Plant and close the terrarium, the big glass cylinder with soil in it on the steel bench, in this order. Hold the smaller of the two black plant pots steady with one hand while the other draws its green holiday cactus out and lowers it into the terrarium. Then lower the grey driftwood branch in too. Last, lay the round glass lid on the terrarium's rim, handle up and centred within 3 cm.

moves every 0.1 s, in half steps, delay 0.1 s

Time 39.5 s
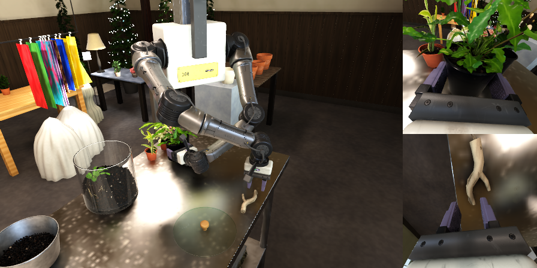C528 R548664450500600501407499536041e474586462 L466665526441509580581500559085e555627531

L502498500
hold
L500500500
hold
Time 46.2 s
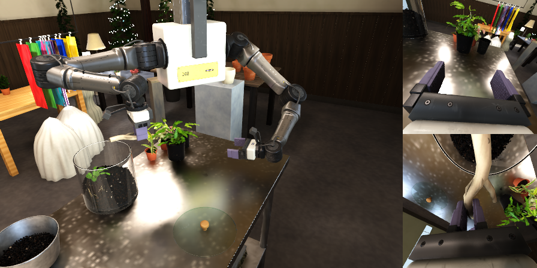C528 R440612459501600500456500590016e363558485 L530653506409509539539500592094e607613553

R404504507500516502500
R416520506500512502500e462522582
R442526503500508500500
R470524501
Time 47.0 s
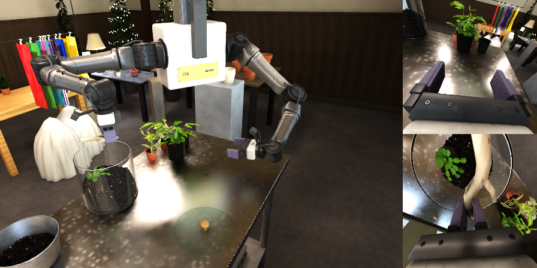C528 R415616461500600500468500595016e349563510 L530653506409509539539500592094e607613553

hold
hold
hold
hold
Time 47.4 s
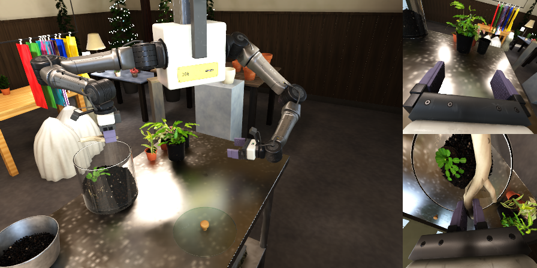C528 R415616461500600500468500595016e349563510 L530653506409509539540500592094e607613553

hold
hold
hold
R500512500500498500500
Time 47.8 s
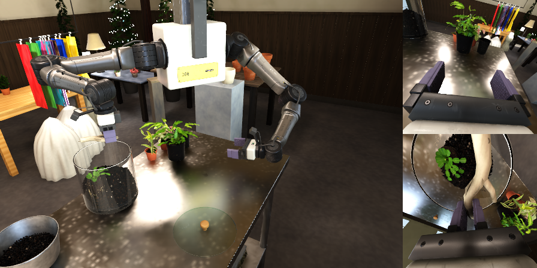C528 R415616461500600500468500595016e349563510 L530653506409509539540500592094e607613553

R500528502500496500500
R500548502500494500500
R500568502500494500500
R500580502
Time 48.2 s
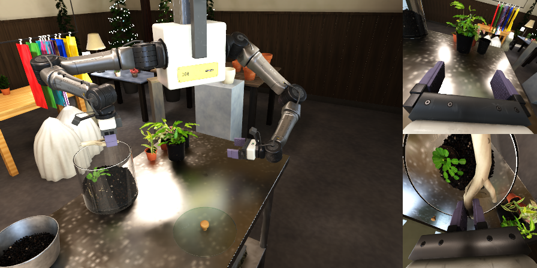C528 R415622462500600501465500594016e350562509 L530653506409509539540500592094e607613553

R500586500
R500580500
R498572500
R498558500
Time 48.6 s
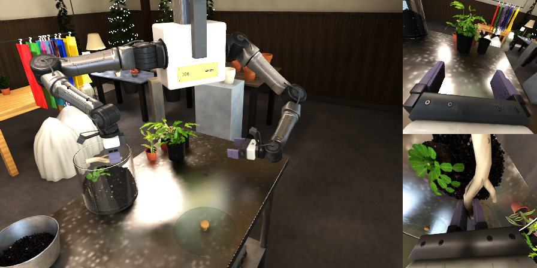C528 R415641462500600501464499593016e352562503 L530653506409509539540500592094e607613553

R500546500
R500532500
R500520500500500500510
R500510502500500500509
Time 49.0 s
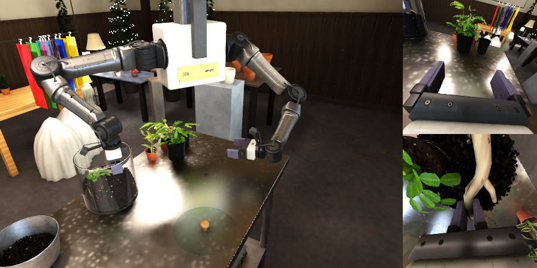C528 R415651462500600500464500593016e355563498 L530653506409509539540500592094e607613553

hold
hold
hold
hold
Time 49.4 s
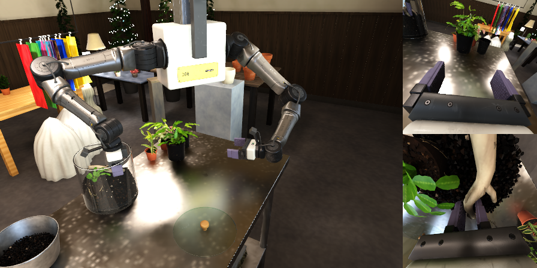C528 R415653462500600501464500593025e355563497 L530653506409509539540500592094e607613553

hold
hold
hold
hold
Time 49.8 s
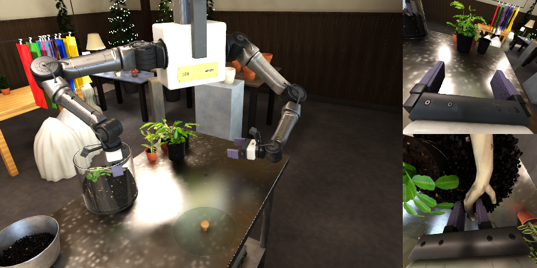C528 R415653462500600501464500593025e355563497 L530653506409509539540500592094e607613553

hold
hold
hold
hold
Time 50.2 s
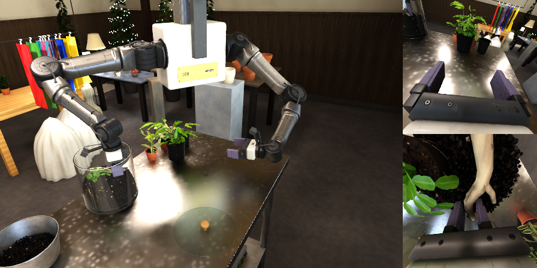C528 R415653462500600500464500593025e355563497 L530653506409509539540500592094e607613553

hold
hold
hold
hold
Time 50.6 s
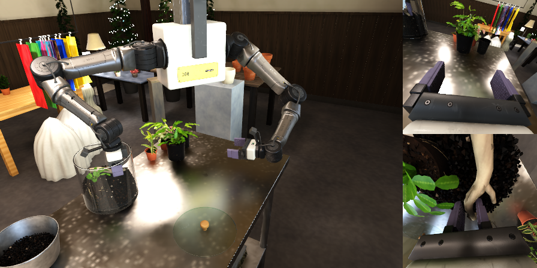C528 R415653462500600500464500593025e355563497 L530653506409509539540500592094e607613553

hold
R500486498
R500468498
R500444500
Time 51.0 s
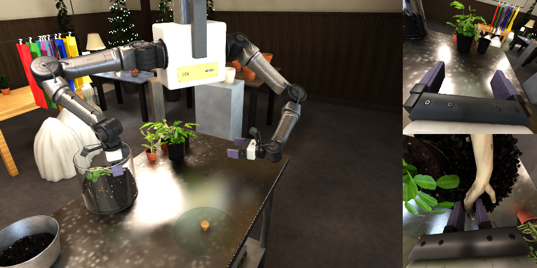C528 R415651462500600500464500593025e355563498 L530653506409509539540500592094e607613553

R500424500
R500412500
R502408498500500500535
R512410493500504500500
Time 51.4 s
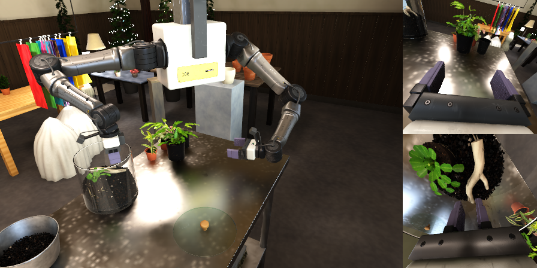C528 R415636462500600500464500593025e351562505 L530653506409509539540500592094e607613553

R527418485500508500500
R551440470500514500500
R570462457500520500500
R582490450500524500500
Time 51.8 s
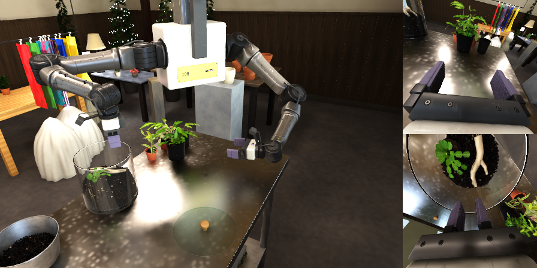C528 R421619458500600500470500595025e353560502 L529653506409509539540500592094e607613553

R588512448500524500500e567486401 Le500500502
R590530450500526500500e575486404
R586538450500526500500e580492414
R582548452500524500500
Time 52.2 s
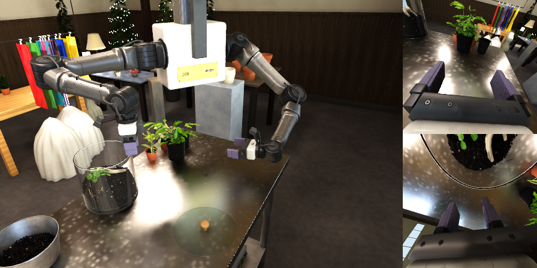C528 R442621445500600500491500600057e371558476 L530653506409509539540500592094e607614553

R582550452500524500500
R580554454500524500500
R578556454500524500500
R576560454498524498500
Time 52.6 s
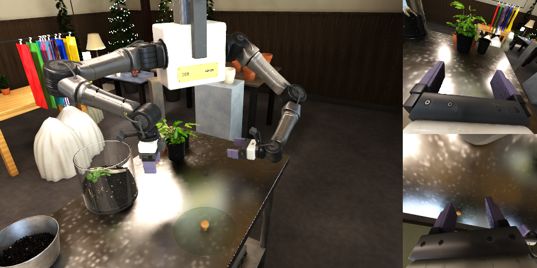C528 R457631436499600501507499600060e385560465 L530653506409509539540500592094e607614553

R576562454498524498500
R574562456500524500500e590532466
R574562456500524500500e593532471
R576562454498526498500
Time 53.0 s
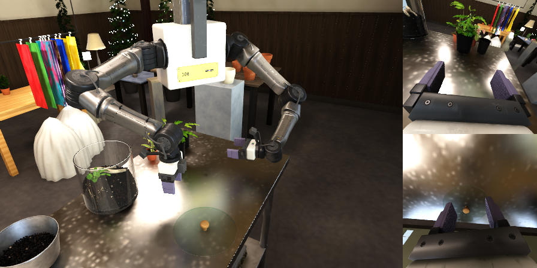C528 R476646425499600501528499596060e411568454 L530653506409509539540500592094e607613553

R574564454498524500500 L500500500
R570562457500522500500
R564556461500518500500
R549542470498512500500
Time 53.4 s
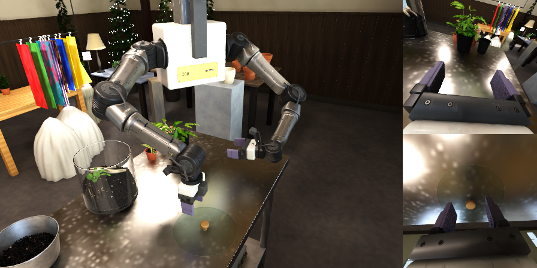C528 R491658416499600501543499590060e427576452 L530653506409509539540500592094e607614553

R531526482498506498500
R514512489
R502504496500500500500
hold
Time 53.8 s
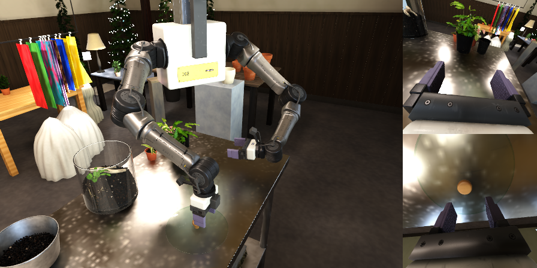C528 R499664411500600500548500588060e438582452 L530653506409509539540500592094e607613553

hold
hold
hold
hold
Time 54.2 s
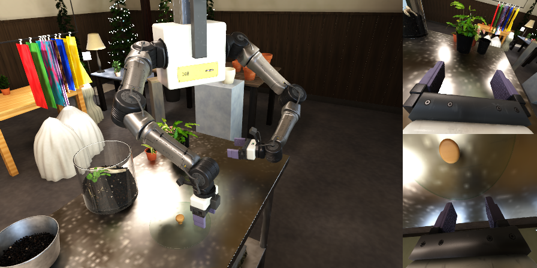C528 R499664411500600500548500588060e438582452 L530653506409509539540500592094e607613553

R488500505
R476500507
R470500507e472488497
R474500509
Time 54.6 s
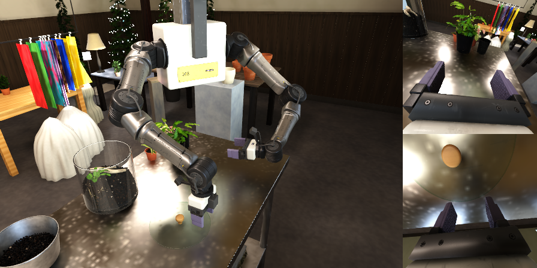C528 R496664412500600500548500588060e435582452 L530653506409509539540500592094e607613553

R484500505
hold
hold
R486500507
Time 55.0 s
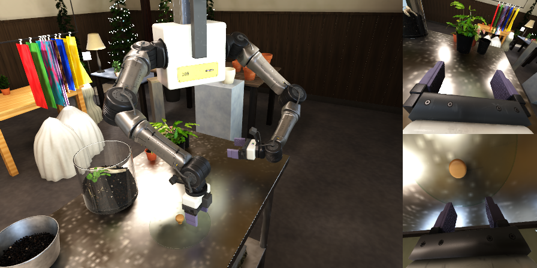C528 R492664413500600500548500588060e431580452 L530653506409509539540500592094e607614553

R469500514
R447500519
R437500525
R445500523
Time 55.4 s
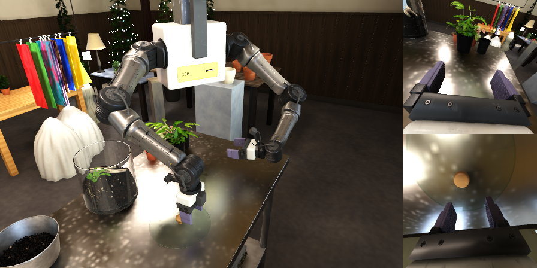C528 R486664416500600500548500588060e424579453 L530653506409509539540500592094e607614553

R461500516
R480500507
hold
hold
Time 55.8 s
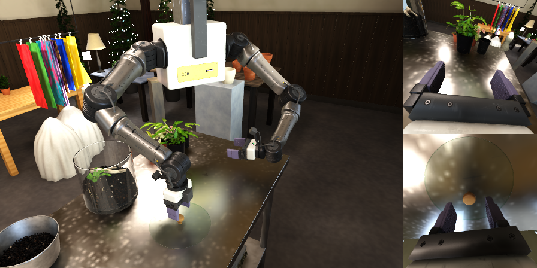C528 R477664419500600500548500588060e415578454 L530653506409509539540500592094e607614553

hold
hold
hold
hold
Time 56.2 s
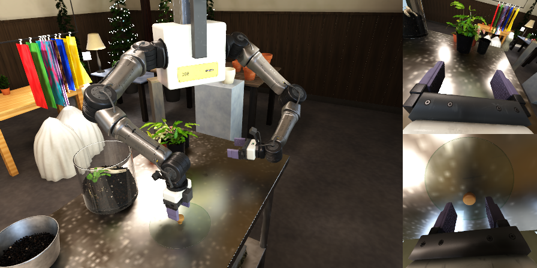C528 R477664419500600500548500588060e415578454 L530653506409509539540500592094e607614553

hold
hold
R498506500
R498514498
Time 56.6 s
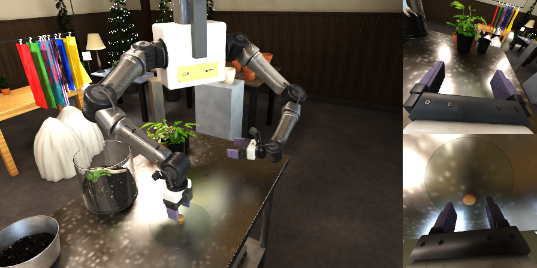C528 R477664419500600500548500588060e415578454 L530653506409509539540500592094e607614553

R496526498
R496534500
R496536500e510512502
R498534498
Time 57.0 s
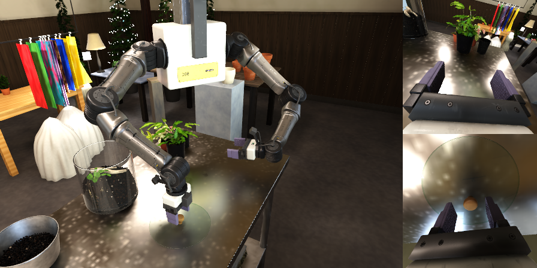C528 R476669419500600501548500588060e416581455 L530653506409509539540500592094e607614553

R500524500
R500516502
R500508500
hold
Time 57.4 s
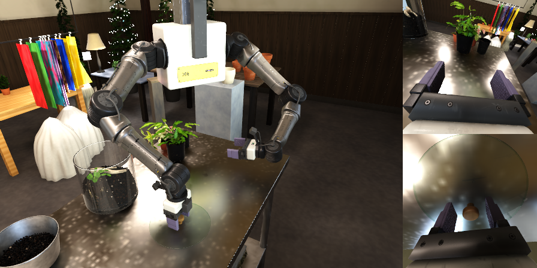C528 R476675419500600500548500588060e418583455 L530653506409509539540500592094e607614553

hold
R498500500500500500494
hold
R500500500
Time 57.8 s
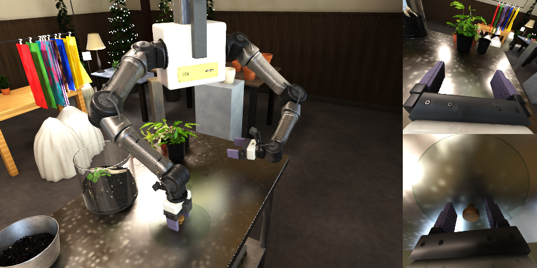C528 R476675419500600500548500588060e418584455 L530653506409509539540500592094e607614553

hold
R500500500500500500494
hold
R500500500500500500494
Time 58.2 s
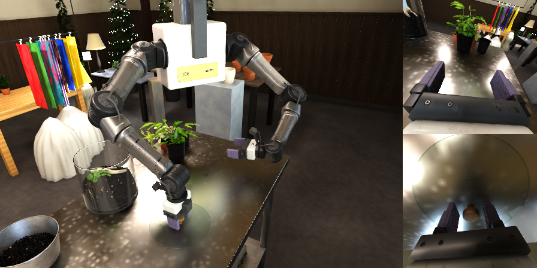C528 R476675419500600500548500588048e418584455 L530653506409509539540500592094e607614553

hold
R500500500500500500494
hold
R500500500500500500494
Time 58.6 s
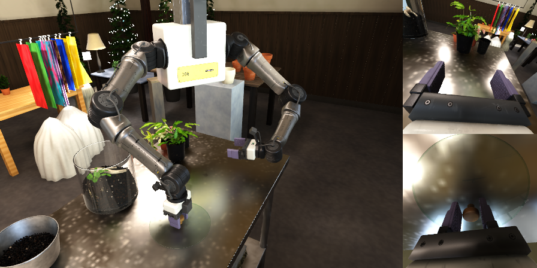C528 R476675419500600500548500588036e418584455 L530653506409509539540500592094e607614553

hold
R500500500500500500494
hold
hold
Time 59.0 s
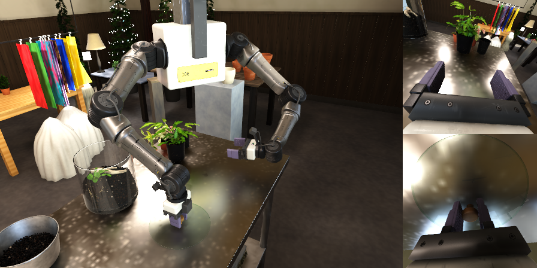C528 R476675419500600500548500588029e418584455 L530653506409509539540500592094e607614553

hold
hold
hold
R500488500
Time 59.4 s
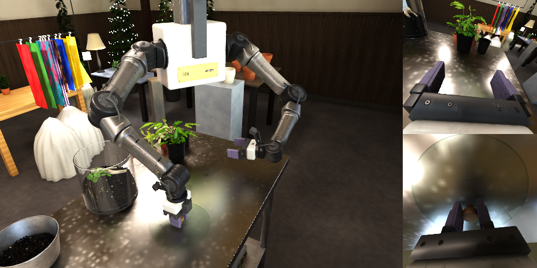C528 R476675419500600500548500588029e418584455 L530653506409509539540500592094e607614553

R500472500
R500442498500506500500
R498416496500512500500
R496398498500518500500e466446498
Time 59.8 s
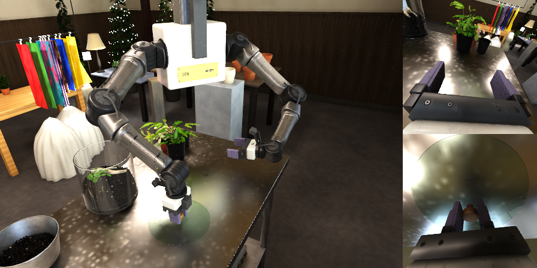C528 R476669419500600501550500587029e416580454 L530653506409509539540500592094e607614553

R492390502500524500500e462440500
R486390507500528500500e458440504
R481388511500530500500e456444508
R473390515500530500500e449446514
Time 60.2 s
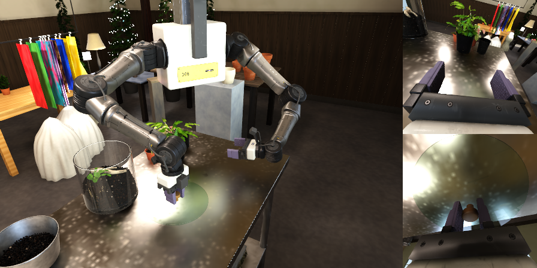C528 R473644420500600500566500575029e405565455 L530653506409509539540500592094e607613553

R463394518500530500500
R451402524500528500500
R443408531500528500500
R432422537500530500500
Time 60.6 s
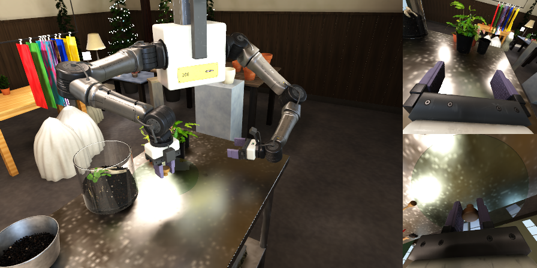C528 R466624425500600500579500561029e395558459 L530653506409509539539500592094e607614553

R422434542500530500500
R412450548502530500500
R408466550502528500500e415496570
R404482553500528500500
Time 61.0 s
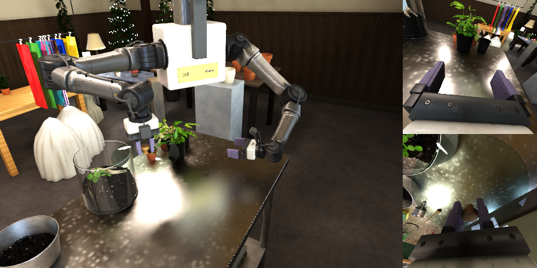C528 R449610434500600500591500542029e377555471 L530653506409509539540500592094e607614553

R402494553500530500500
R402506553502530500500
R404514553500528500500
R406524551500526500500
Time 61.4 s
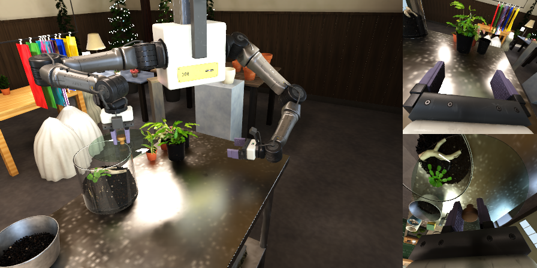C528 R428609446500600500598500520029e360558490 L530653506409509539540500592094e607614553

R412530548500524500500
R434526535500516500500
R457518522500508500500
R478508509
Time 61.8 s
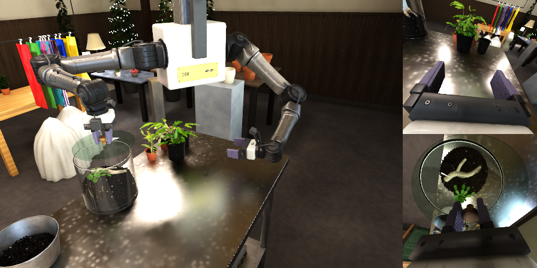C528 R409615457500600500600500503029e348562512 L530653506409509539540500592094e607614553

hold
hold
hold
hold
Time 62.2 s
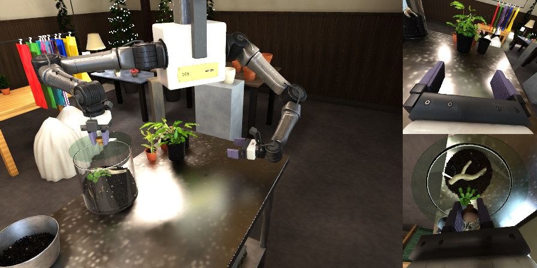C528 R407616457500600500600500502029e348562513 L530653506409509539540500592094e607614553

hold
hold
hold
R500498500
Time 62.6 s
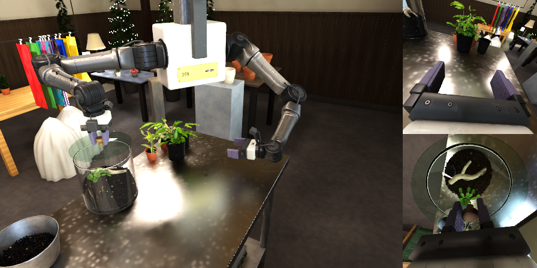C528 R407616457500600500600500502029e348562513 L530653506409509539540500592094e607614553

R500504500
R498512500
R498520500
R498526500
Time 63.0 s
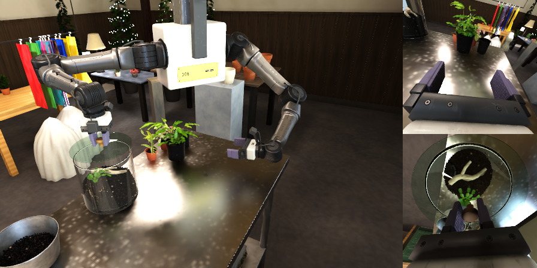C528 R407618458500600500600500502029e348562513 L530653506409509539540500592094e607614553

R500526498
R500520498e504508496
R498512498
R500508500500500500523
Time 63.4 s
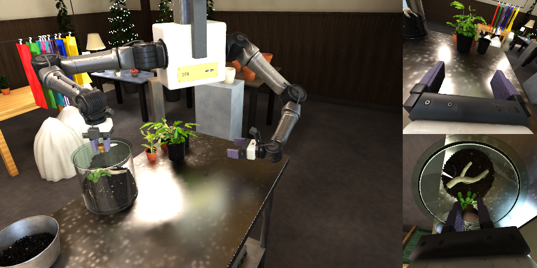C528 R407624457500600500600500503029e348563512 L530653506409509539540500592094e607614553

hold
hold
hold
hold
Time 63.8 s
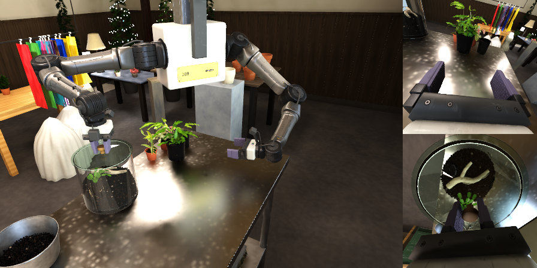C528 R407625457500600500600500502034e348563512 L530653506409509539540500592094e607614553

hold
hold
hold
hold
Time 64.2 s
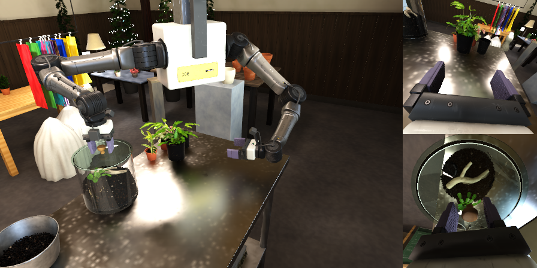C528 R407625457500600500600500503052e348563512 L530653506409509539540500592094e607614553

hold
hold
hold
hold
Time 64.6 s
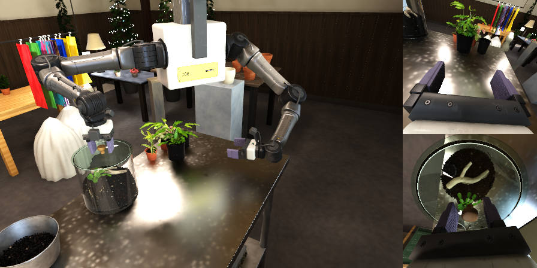C528 R407625457500600500600500503052e348563512 L530653506409509539540500592094e607614553

hold
R500486500
R500470500500502500526
R504452504502504500500
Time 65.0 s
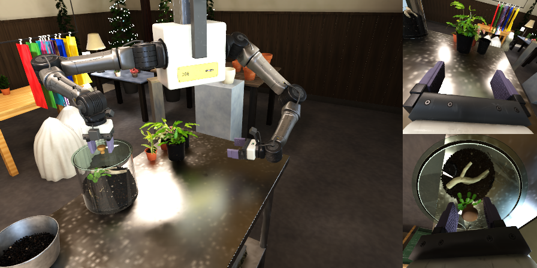C528 R407624457500600500600500503052e348563512 L530653506409509539540500592094e607614553

R512440509504506500500
R531438523510514502500
R546444536516522501500
R544460532514522499500
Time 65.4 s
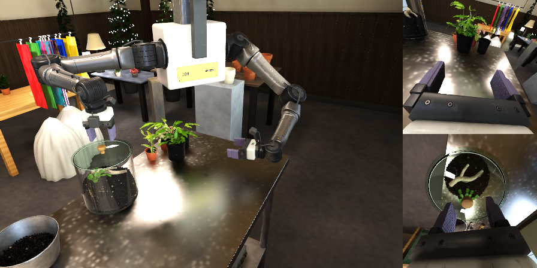C528 R412610461500600505600500494070e349562510 L530653506409509539540500592094e607614553

R533476524510516498500
R519488515506508500500
hold
hold
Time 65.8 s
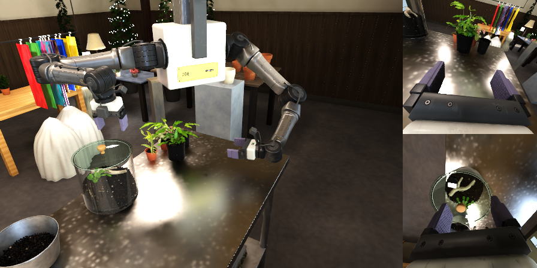C528 R418605466501599511599501484078e350561507 L530653506409509539540500592094e607614553

hold
B500499497
B500499488
B500500474
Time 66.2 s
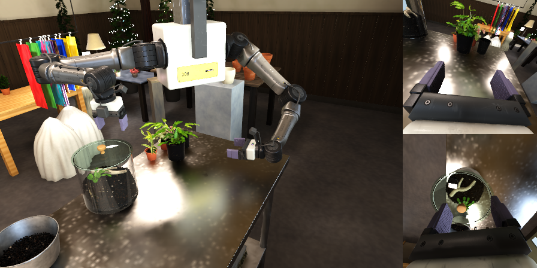C528 R416605466501599512598501483078e349561509 L528653505409509541541500591094e606614551

B500501461
B500501450
B500500441
B500499434
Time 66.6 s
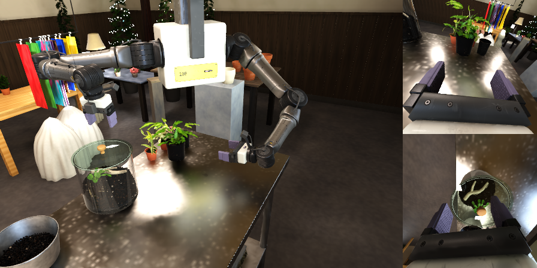C528 R401605478503599511595501468078e341561530 L518653500416509554554500584094e601614534

B500499429
B500500426
B500501427
B500500430
